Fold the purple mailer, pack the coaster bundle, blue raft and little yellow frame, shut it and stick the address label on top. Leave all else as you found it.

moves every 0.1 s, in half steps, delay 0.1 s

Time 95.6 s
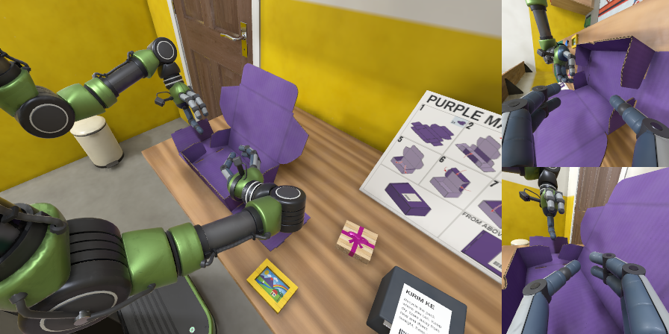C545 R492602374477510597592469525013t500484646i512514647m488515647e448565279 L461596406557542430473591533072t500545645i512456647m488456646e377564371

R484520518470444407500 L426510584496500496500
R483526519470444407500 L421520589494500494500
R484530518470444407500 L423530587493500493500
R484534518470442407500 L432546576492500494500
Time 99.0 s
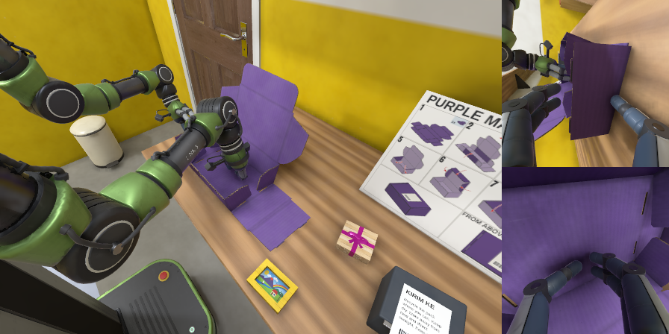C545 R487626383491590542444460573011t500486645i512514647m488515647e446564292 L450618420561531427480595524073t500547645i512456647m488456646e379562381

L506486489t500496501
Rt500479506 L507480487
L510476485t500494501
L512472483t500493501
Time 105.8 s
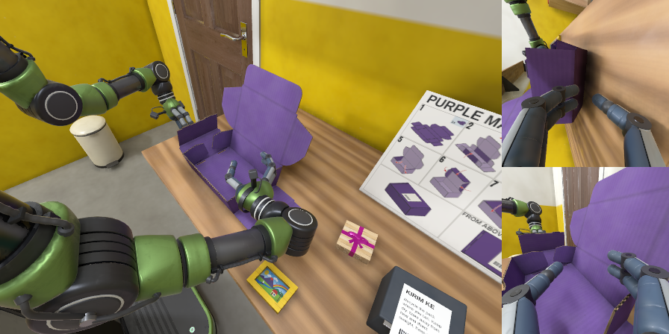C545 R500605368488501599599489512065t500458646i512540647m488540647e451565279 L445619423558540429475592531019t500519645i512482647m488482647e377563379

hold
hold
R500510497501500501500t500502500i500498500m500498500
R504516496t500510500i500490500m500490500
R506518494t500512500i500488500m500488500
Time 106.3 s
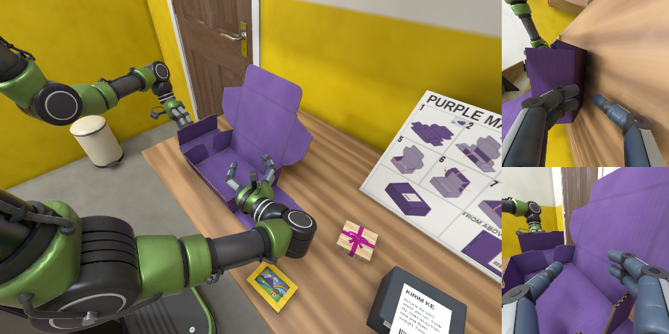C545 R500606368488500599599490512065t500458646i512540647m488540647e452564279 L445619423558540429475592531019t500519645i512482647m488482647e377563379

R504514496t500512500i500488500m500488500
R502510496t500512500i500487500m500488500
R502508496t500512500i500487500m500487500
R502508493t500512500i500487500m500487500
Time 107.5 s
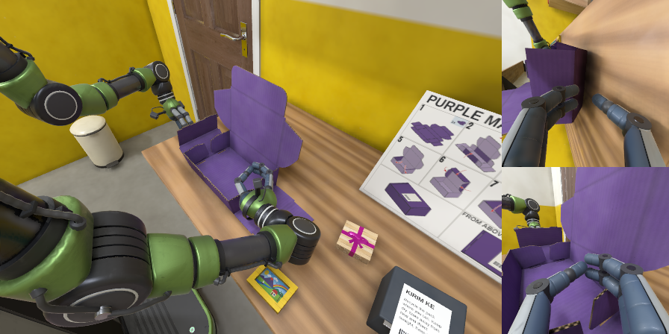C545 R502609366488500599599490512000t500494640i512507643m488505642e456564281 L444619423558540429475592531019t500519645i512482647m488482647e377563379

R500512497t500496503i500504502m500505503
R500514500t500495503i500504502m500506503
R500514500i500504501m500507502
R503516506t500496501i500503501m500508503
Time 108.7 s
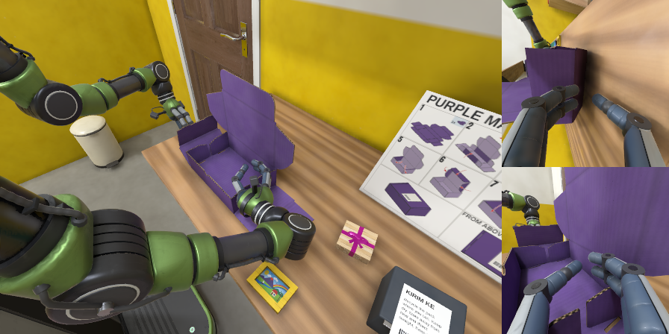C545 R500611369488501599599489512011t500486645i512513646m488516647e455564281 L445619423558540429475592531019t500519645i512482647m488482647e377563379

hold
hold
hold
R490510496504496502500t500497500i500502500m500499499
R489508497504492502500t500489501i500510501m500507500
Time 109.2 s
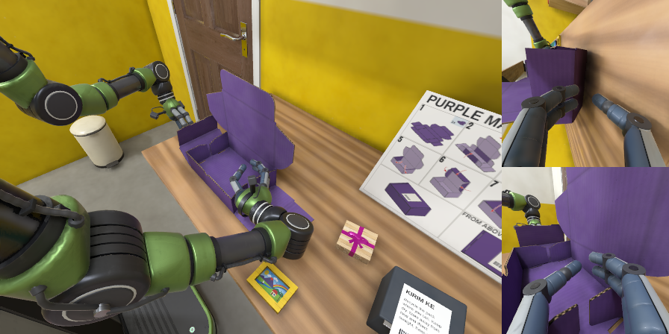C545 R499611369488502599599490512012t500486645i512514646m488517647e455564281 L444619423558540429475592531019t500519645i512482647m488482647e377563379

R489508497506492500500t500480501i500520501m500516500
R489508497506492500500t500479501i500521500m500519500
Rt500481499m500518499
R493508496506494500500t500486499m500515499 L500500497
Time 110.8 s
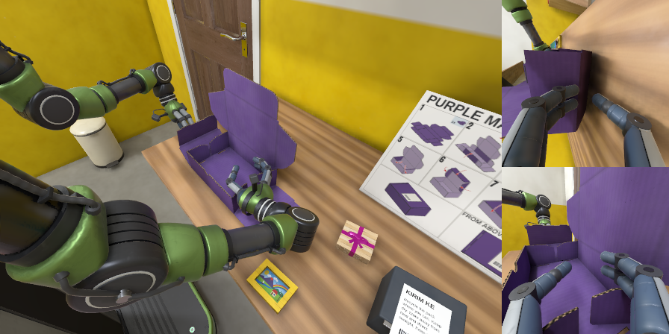C545 R497611370478501597597488522043t500470644i512531646m488531646e460562284 L447619419558540429475592531019t500519645i512482647m488482647e377564376

Rt500496500i500503500
Rt500496500m500503500
Ri500502500
hold
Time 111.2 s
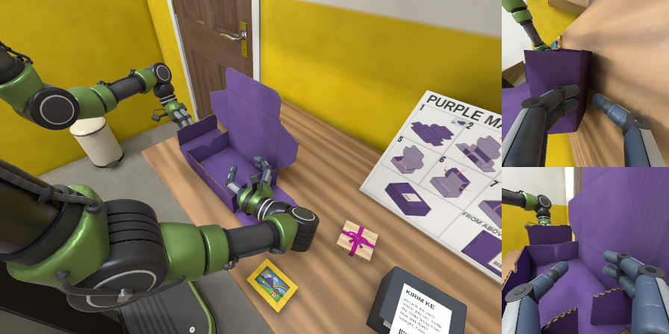C545 R497611370478501597597488522051t500466645i512534646m488534646e460562284 L447619419558540429475592531019t500519645i512482647m488482647e377564376

R494506494507500499500
R494504494510500496500i500501500
R493502493510500493500t500498500
Rm500501500
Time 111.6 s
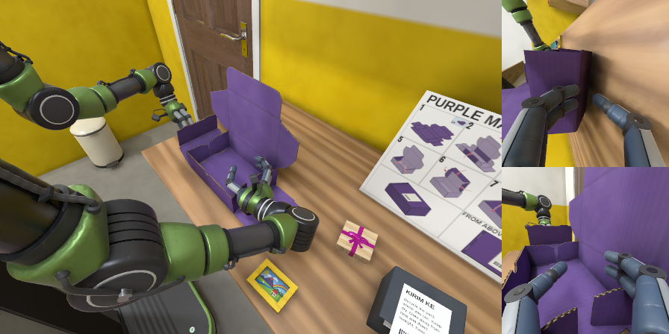C545 R497610370477500597597487522053t500465645i512535646m488535646e460562284 L447619419558540429475592531019t500519645i512482647m488482647e377564376

L503496489
R494506494507500499500 L509486475
L512476461500502500500
L512468455497502497500
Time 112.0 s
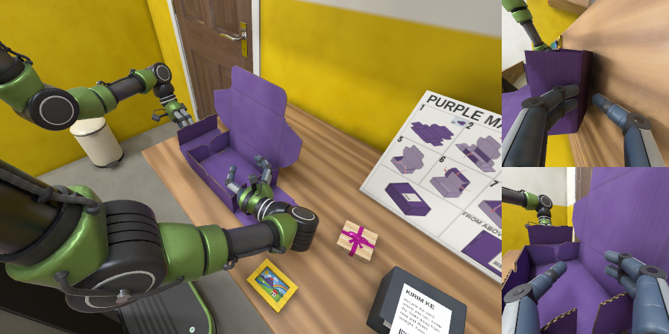C545 R497610370477499597596485522054t500464645i512536646m488536646e459563284 L448618417558540429474592531019t500519645i512482647m488482647e376564375

L510466452
L511468448496500496500
L514472448499500499500
L520476445504500504500
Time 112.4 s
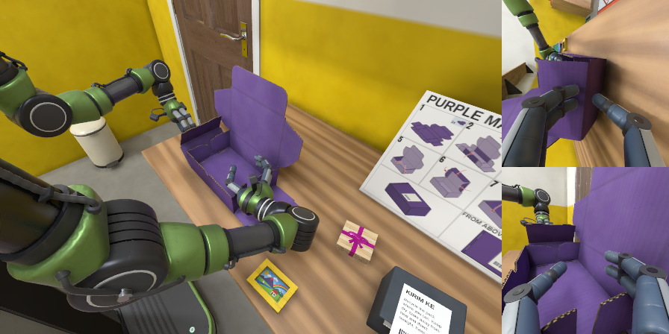C545 R497610370477499597596485522054t500464645i512536646m488536646e460562284 L450613410558539429476592530019t500519645i512482647m488482647e374565370

L524482450514500512500
L528488454524500519500
L526494461531500523500
L522498468533500526500
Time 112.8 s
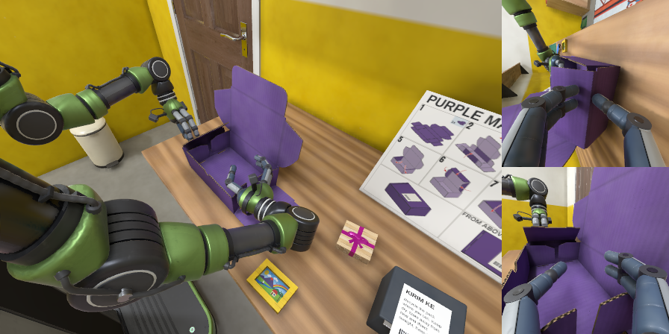C545 R497610370477499597596485522054t500464645i512536646m488536646e460562284 L454609403556546431471589536019t500519645i512482647m488482647e372566365

L516500476528500523500
hold
Lt500501501
hold
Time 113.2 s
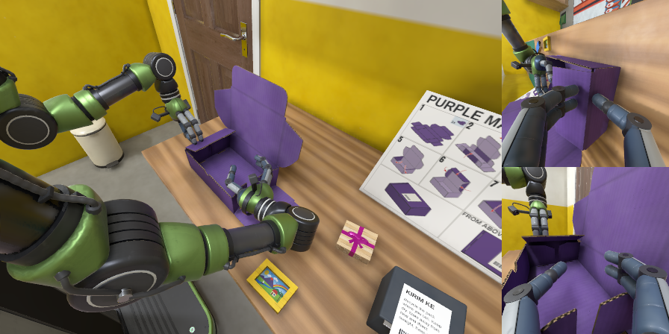C545 R497610370477499597596485522054t500464645i512536646m488536646e460562284 L457609399549563440460578549020t500519645i512482647m488482647e372566362

hold
hold
R495508491504502502500t500506500i500491500m500491500
R495510491503504503500t500510499i500487499m500488499 Lm500501500
R496512490500508506500t500514498i500485498m500486498 Lt500500499
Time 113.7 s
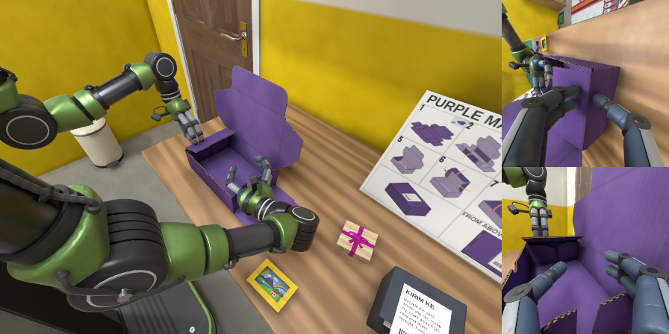C545 R497610370477499597596485522053t500465645i512535646m488535646e460562284 L457609399549564440460577549021t500520646i512482647m488482647e372566362

R497512491501510507500t500513497i500487498m500487498
R497510491501510507500t500510497i500490498m500490498 Lt500499499
R497510491t500508498i500492499m500491499
R495510491503506503500t500506499i500493499m500492499
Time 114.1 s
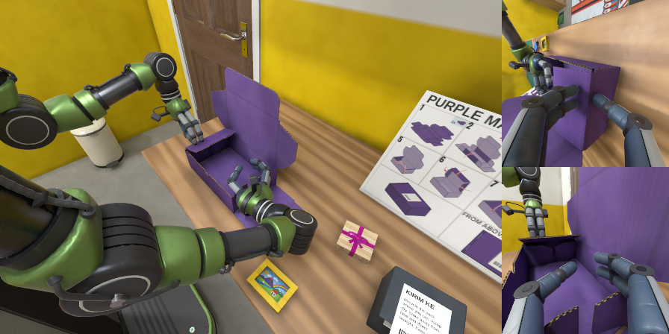C545 R498611370481501598598488518022t500481642i512519644m488521645e458563283 L457609399549564440460577549021t500520645i512482647m488482647e372566362

R496510493503506503500m500493499 L500502497503500500500
R493510493503506503500t500504500i500495500m500493499 L503502494508500506500t500499500
R495510491503506503500t500503500i500496500m500493499 L506502492512500510500
R495510491503506503500 L507502490517500515500
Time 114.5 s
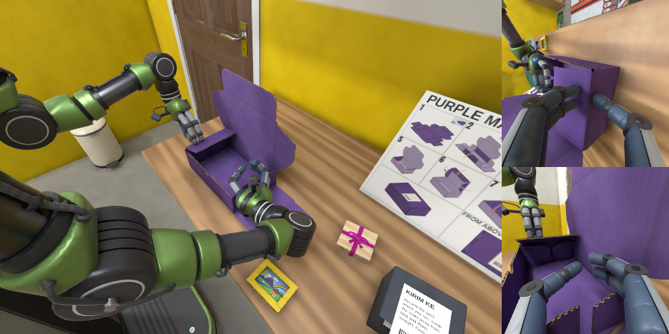C545 R498611369484501599598489516010t500487641i512512644m488516644e457563282 L457610399548565441459576550021t500520645i512482647m488482647e372566362

R495510491503506503500t500503500i500496500m500493499 L509502489519500515500
L510502488519500515500
R493510493503504503500t500503500i500496500m500493499 L510502488519500515500t500498500
Lm500499500
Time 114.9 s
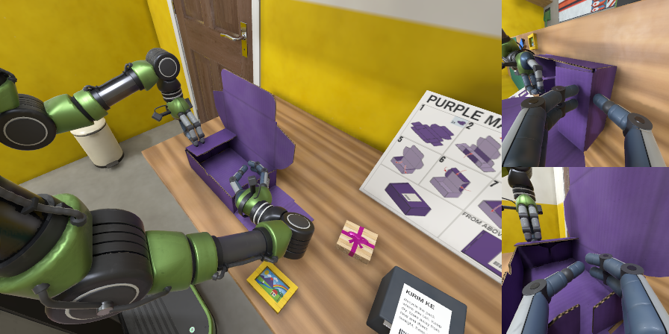C545 R499611369487501599599489513002t500491641i512508644m488512644e455564281 L457610398543574448453567557021t500520645i512482647m488483646e372566362

Rt500503500m500494499
Rt500501501i500501500m500497500 L507504493503500503500
Rt500498502i500503501m500499501 Lt500496500
Rt500496502i500504501m500501501
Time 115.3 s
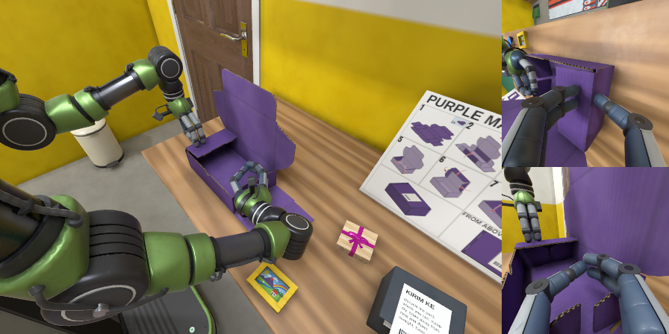C545 R498611369488502599599490512000t500494641i512506644m488509644e455564281 L458610397539579452450562561022t500521646i512482647m488482646e373566362

Rt500495502i500505502m500502501
Rt500496502m500502501 L503504494t500496499
Rt500496502i500504502m500503501 L504506493506500503500
Ri500503501 L507510490515500513500t500496499
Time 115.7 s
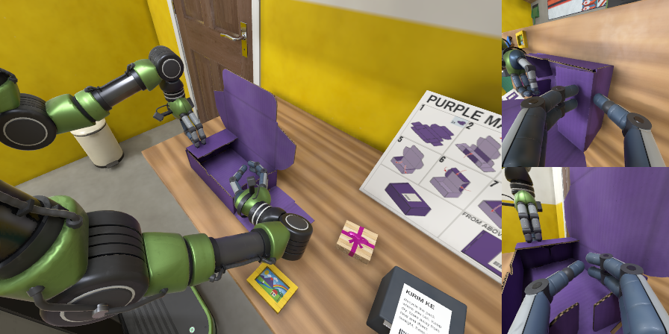C545 R498611369488501599599490512004t500490644i512510645m488511646e454564281 L458610397539579453450561561021t500520646i512482647m488482646e373566362

L512514486526500522500t500496499
Rt500498500 L513518485535500528500
Rm500501500 L513522485536500529500
L509524486537500531500i500501500m500501500
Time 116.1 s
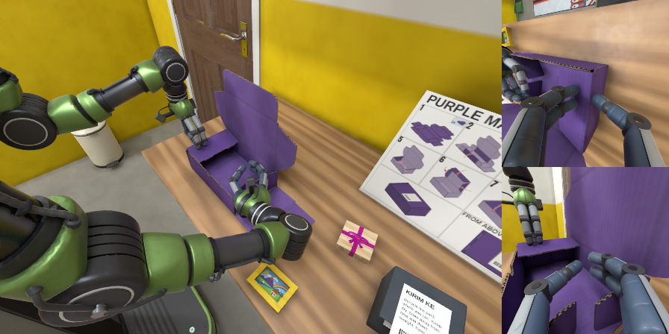C545 R498611368488502599599490512009t500487645i512513646m488513646e454564281 L459611397531587462444549567020t500518645i512481647m488481647e375565362

L509530486537500531500t500497500
Ri500501500 L507534487537500531500
L506532489530500526500
L504522493519500517500i500502500
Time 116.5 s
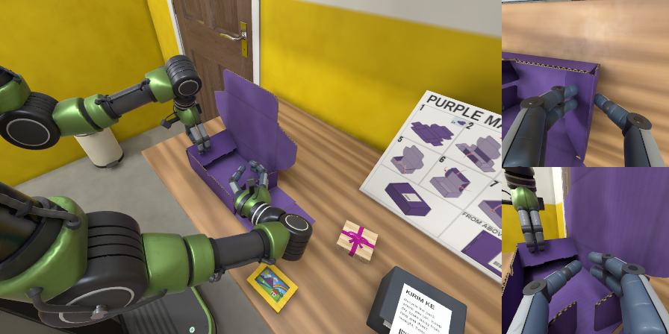C545 R498611368488502599599490512010t500486645i512513646m488513646e454564281 L460615396515597482438524575021t500519646i512481647m488481647e379565362

hold
hold
Lt500497499m500502500
L499506499
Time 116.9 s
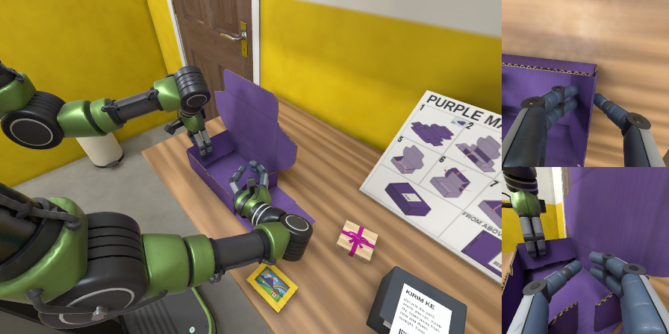C545 R498611368488502599599490512010t500486645i512514646m488513646e454564281 L460617395508599490437513577020t500519646i512482647m488481647e382565362

hold
Li500502500
hold
L499508499t500493498i500505499m500505499
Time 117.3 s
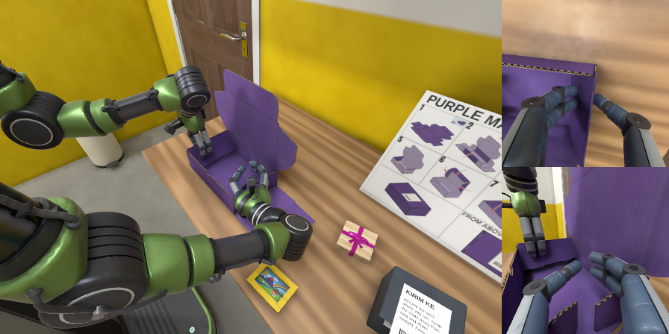C545 R498611368488502599599490512010t500486645i512514646m488513646e454564281 L460617395508599490437512577020t500519646i512482647m488482647e382565362

L499516499t500485494i500512496m500511496
L497524500499500499500t500477489i500518493m500518493
L496526501493500493500t500476488i500519492m500519492
L493528504485500487500
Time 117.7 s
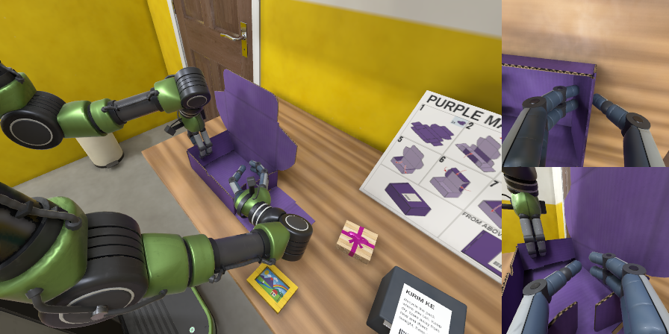C545 R498611368488502599599490512011t500486645i512514646m488514646e454564281 L460618395508599490437513576015t500516644i512484646m488484646e382565362

L491526505475500480500
L491524505469500477500
Ri500499500 L491522505467500474500t500483493
L493518504467500474500
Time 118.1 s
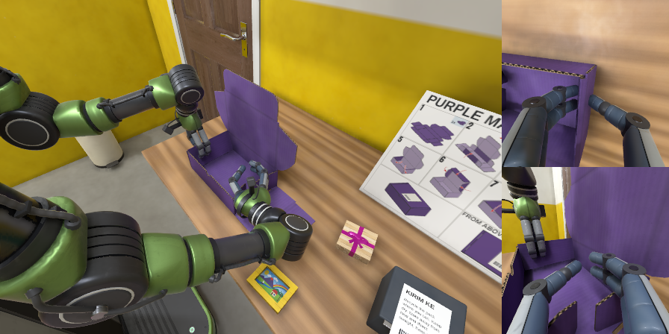C545 R498611368488501599599490512011t500486645i512514646m488514646e455564281 L459619396517596480439527574010t500510640i512483646m488483646e378565362

L493516504467500474500
L494514503472500477500
L496512501481500483500
Ri500501500 Lt500489496i500523490m500522490
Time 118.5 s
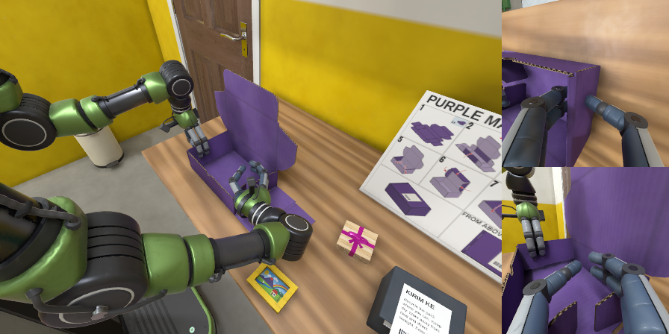C545 R498611368488502599599490512010t500486645i512513646m488514646e454564281 L459620397531588463444548568009t500507639i512481647m488481647e374566362

hold
hold
hold
R497492500 Lt500492498i500521491m500521491
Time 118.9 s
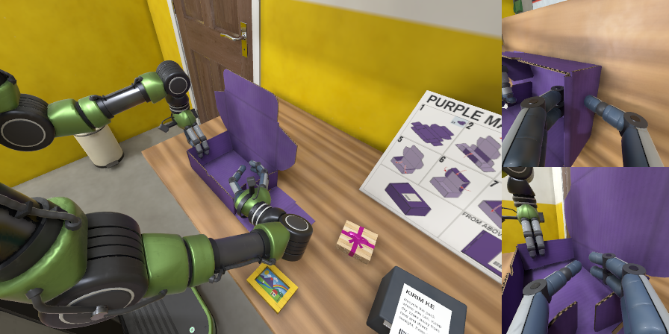C545 R498611368488502599599490512011t500486645i512514646m488514646e454564281 L458620397534585460446553566009t500506639i512480648m488480648e373566362

R498478504 Lt500495500i500519492m500519492
R496466510 Lt500497501i500517493m500517493
R488458517503498497500t500498501m500501500 Lt500498502i500516494m500516494
R477456528499492479500 Lt500499502
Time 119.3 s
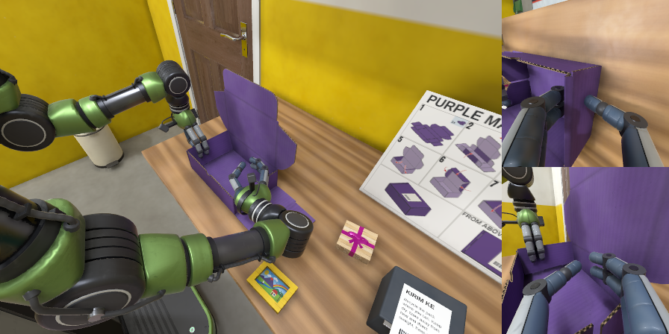C545 R498608369488501599599490512011t500486645i512514646m488514646e453564280 L458620397534585460446553566010t500507639i512480648m488480648e373566361

R465454542495482455500 Lt500500502m500515494
R453456564493470429500 Lt500500502i500515494
R438462583492462411500
R431470599493456397500 Lt500500502i500514495m500514495
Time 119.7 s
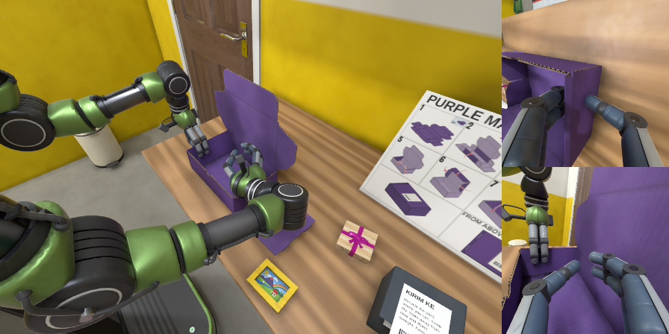C545 R493601377478508597591466523013t500484646i512514646m488515646e449565280 L459620397534585460446553566011t500508640i512480648m488480648e373566361

R427476606494454390500
R424484608496452388500
R424490608496452388500 Li500513495m500513495
R427500603496454388500
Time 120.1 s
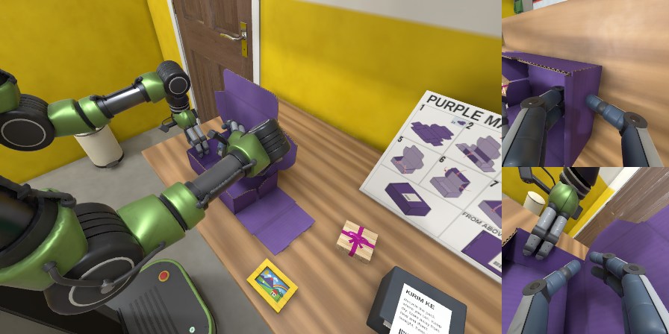C545 R481598394465529589547423543013t500484646i512514646m488515646e449564285 L459620397534585460446553566012t500509641i512480648m488480648e373566361

R434512590496456391500
R452520565496466415500
R469526537497476445500
R487522515498488472500
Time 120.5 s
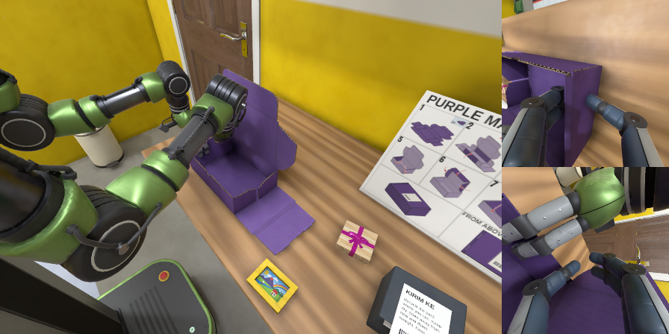C545 R471600408467550580489414550013t500484646i512514646m488515646e447563292 L459620397534585459446553566012t500509641i512480648m488480647e373566361

hold
hold
hold
hold
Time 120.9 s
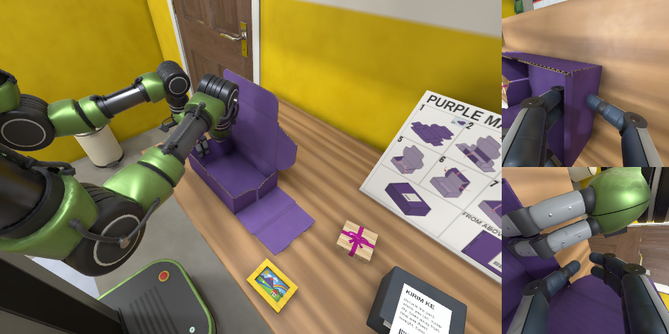C545 R470602409469553579480415550013t500484646i512514646m488515646e447563294 L459620397534585459446553566012t500509641i512480648m488480647e373566361

R499512499
R499520499
R499524499
R499522499
